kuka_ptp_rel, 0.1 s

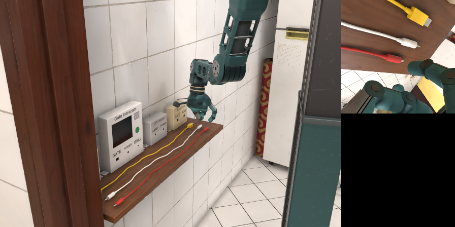R joints 57 16 68 9 -92 50, 275 -369 55, -14 -45 -88, -26 -84 47, 35, tips 0 30 106, 20 12 153, -21 12 153. Torso joints 795. Base. Camera 11 959 611, 28 -89 -36, -96 -29 -1

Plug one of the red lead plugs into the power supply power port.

PTP_REL {A1 -0.14, A2 0.31, A3 -2.01, A4 0.01, A5 1.69, A6 -0.13}
GRIP(34.8)
